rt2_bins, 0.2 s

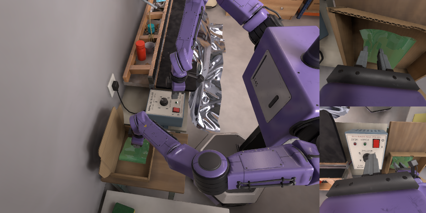R 418 -120 190, 6 1 -100, -5 100 0, 0. L 598 31 29, 17 -3 -99, 16 99 -1, 30. Camera 483 394 882, 0 -55 -83, -100 2 -2

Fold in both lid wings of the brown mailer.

0 128 128 128 128 128 128 252 128 128 128 128 128 128 174
